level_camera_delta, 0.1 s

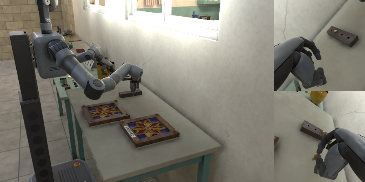R -34 641 1590, 0 100 7, -7 -7 100, 3, tips 16 31 108, 25 57 109, 6 45 63, -14 43 56. L -231 592 1849, 0 100 1, -99 0 -11, 10, tips 18 -28 108, 26 -65 109, 6 -43 74, -13 -40 66. Base. Camera 1547, -1 37 93, 100 2 0

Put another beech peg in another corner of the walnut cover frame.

R490501441500500501497t503512494i499489493m500500501r500499501 L500500500500500500501t500500500i499500500m500500500r500500500 B500500500
